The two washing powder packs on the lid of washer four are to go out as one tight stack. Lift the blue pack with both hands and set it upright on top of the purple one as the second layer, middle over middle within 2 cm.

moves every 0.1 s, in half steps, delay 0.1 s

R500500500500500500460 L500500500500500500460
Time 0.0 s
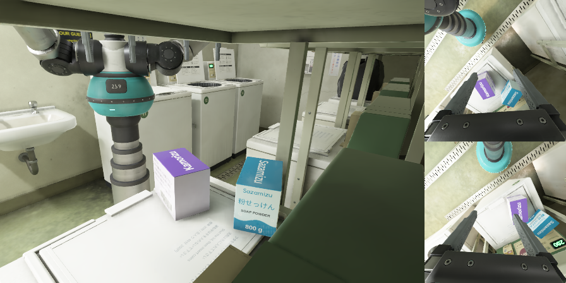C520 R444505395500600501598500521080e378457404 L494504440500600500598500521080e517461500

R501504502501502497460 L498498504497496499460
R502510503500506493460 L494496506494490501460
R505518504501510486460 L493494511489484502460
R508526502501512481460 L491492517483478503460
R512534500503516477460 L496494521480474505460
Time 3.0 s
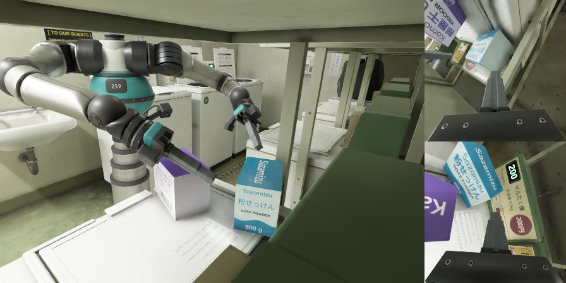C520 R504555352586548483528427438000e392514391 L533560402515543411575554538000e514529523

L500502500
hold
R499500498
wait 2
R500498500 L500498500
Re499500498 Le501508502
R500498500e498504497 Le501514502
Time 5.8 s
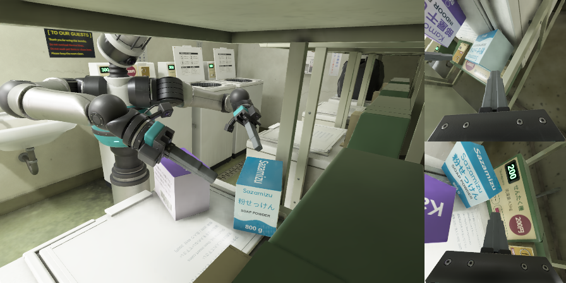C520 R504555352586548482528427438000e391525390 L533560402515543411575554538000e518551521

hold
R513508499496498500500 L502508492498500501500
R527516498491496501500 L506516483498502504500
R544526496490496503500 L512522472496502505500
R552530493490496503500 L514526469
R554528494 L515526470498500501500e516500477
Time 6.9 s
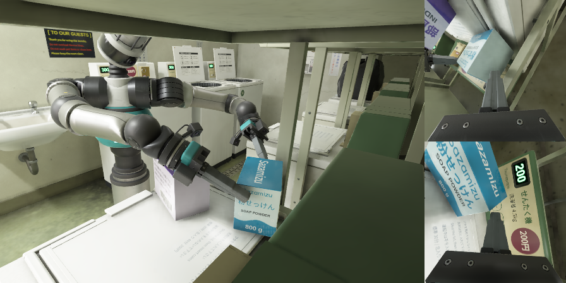C520 R521564350586548482531423445000e413535400 L538568392513541410574557536000e523550514

R510502517 L495502480
R509500516 L494502482
R507500517 L493500483
R510500522 L491500484
R511500523 L489500485
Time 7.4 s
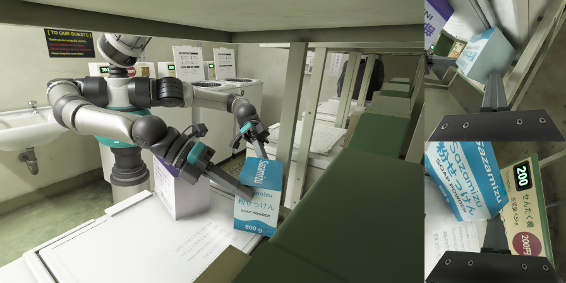C520 R522565353585548480530422445000e413534399 L537569388514541410574556537000e526548510

hold
hold
R513490522 L489490488
R511480523 L488480486
R510466524 L486462487
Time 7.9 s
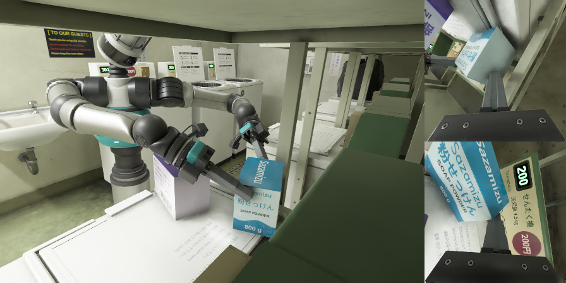C520 R522564353585548479531422445000e412533399 L537568388514542411573556538000e526548509

R507456528 L485448490496508500500
R503444529505496497500 L481438490496510500500
R494438529 L476430491496512500500e507492489
R480428533507496496500 L468420493496516500500e508494486
R468424537510498494500 L462416494495520499500e510490481
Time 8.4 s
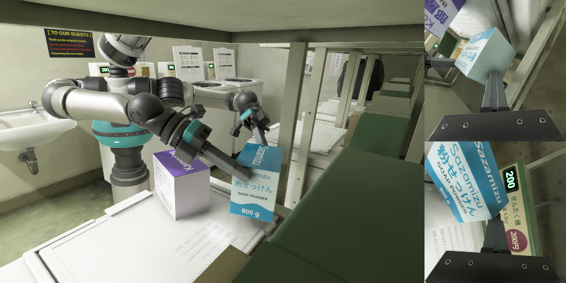C520 R520553353585548479530423444000e409526397 L535557388511543410574557536000e527546508

R456426539512498493500 L453420495496526498500e511486482
R444430544514500492500 L444424495496530498500e511484480
R436440549513500490500 L438434497495532499500e510486478
R429452553515500489500 L432446498496534500500
R425464555515500489500e403458503 L427460498497536499500
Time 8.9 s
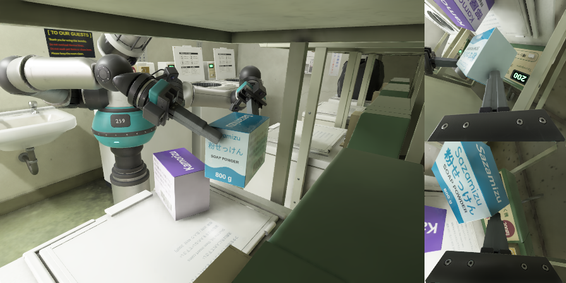C520 R503535358586546479524427436000e388512393 L525539389492543410580556519000e529544504

R424472556514500488500e403460512 L423470498496536498500
R428482556511500487500e411470517 L425480497496534500500
R434490554511500487500e419478519 L427488498496534500500
R445494553509500488500 L430492499497530499500
R452496549507498489500 L433496500497528499500
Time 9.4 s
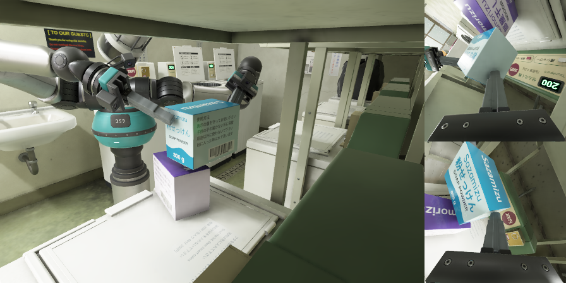C520 R478530368589540478512432427000e357500398 L508533391464543417582556493000e531541500

R461504548508498491500 L437500499497524502500
R468506537507498492500 L447506496497520502500
R486514531502496492500 L460514498498514501500
R501522522503496494500 L472522495498508501500
R510526517 L478526494
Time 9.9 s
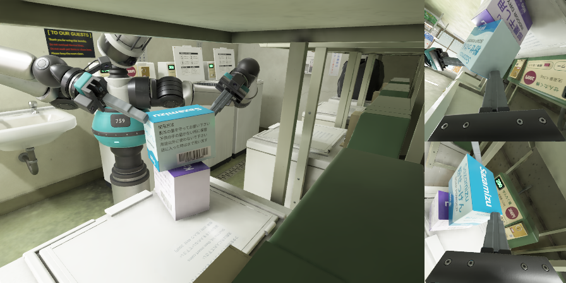C520 R467532374591535476506434425000e346503400 L499536391453543423581556481000e531540499

R512532516 L479524496
hold
L474520492
R512522514
hold
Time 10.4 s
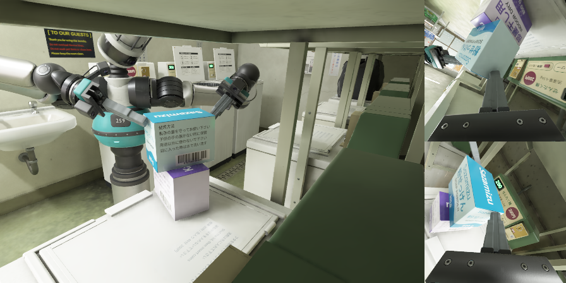C520 R466535374591535477506435424000e346506399 L499537392452541422580556480000e531541500

hold
R505498509 L486514499
R495498503e498476513 L496510505
R484498496500496500500e492468518 L508508509503506498500
R471498489e480476521 L519506517
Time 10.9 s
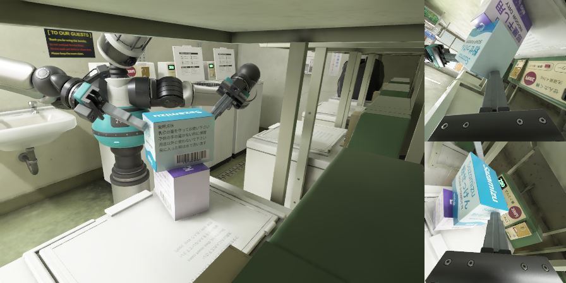C520 R465537374591536479508435424000e345502401 L500538393451542424580556479000e531541501

R456498488500502500500e462504518 L533500529
R445502497500504500500e445530516 L538500545
R429500504500508500500e431534528 L543500558e482536529
R418502510500510500500e423528542 L546500568e480540530
R416500514500510500500e423528551 L548500571
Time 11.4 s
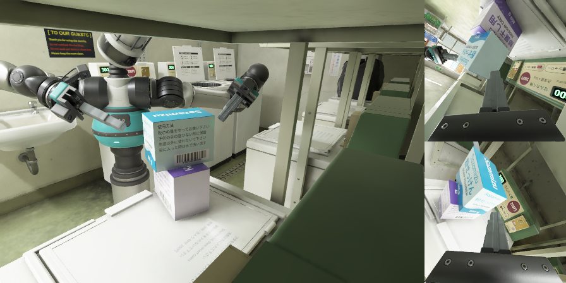C520 R450536373590535475504435424000e329508409 L510538404450542424580556479000e527549508

R420502514500508500500e429534553 L546500568
R439502510500506500500e451528542 L535500552
R462500506 L522502534
R483500503 L511502515
hold
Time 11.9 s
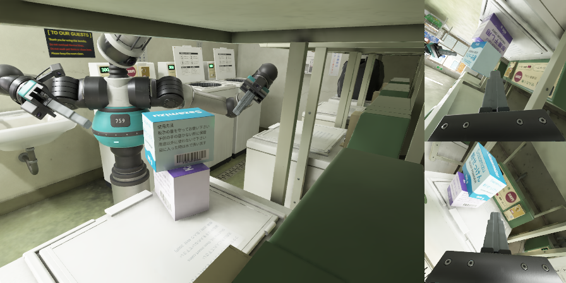C520 R434536376589535470500435424000e317514419 L519538418450542424580556479000e524554512

hold
hold
hold
R500500500500502500540 L500500500500500500540
R500500500500502500540 L500500500500500500540
R500500500500500500540 L500500500500500500540
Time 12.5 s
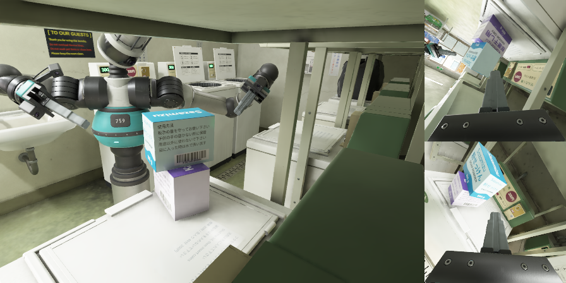C520 R433536376588535469499435424007e317514419 L519538418450542424580556479004e524553512

R499500498500500500540 L500500500500500500540
R500500500500500500540 L500500500500500500540
R500500500500500500540 L500500500500500500540
R500500500500500500540 L500500500500500500540
R500500500500500500533 L500500500500500500536
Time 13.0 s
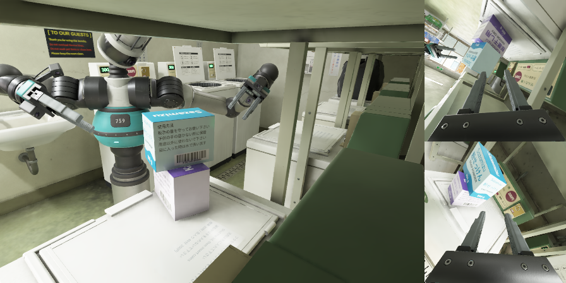C520 R433536376589535469500435424052e317514419 L519538418450542424580556479049e524553512

hold
hold
hold
hold
hold
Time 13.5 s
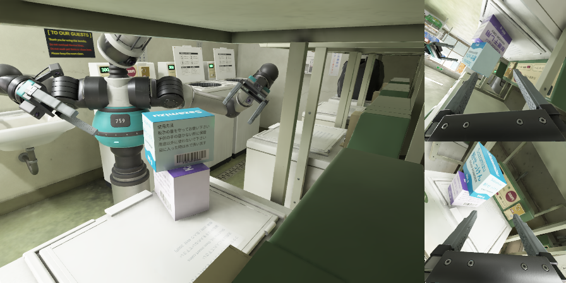C520 R433536376589535469500435424080e317514419 L519538418450542424580556479080e524553512

hold
hold
hold
hold
hold
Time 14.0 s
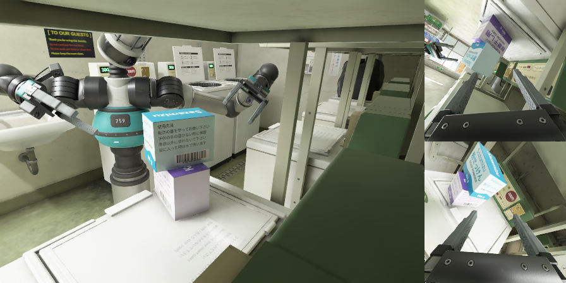C520 R433536376589535469500435424080e317514419 L519538418450542424580556479080e524553512

hold
hold
hold
hold
hold
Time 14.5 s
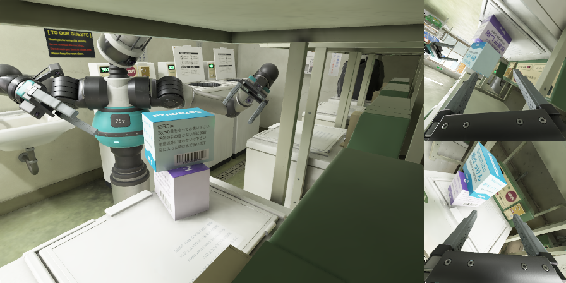C520 R433536376589535469500435424080e317514419 L519538418450542424580556479080e524553512

done
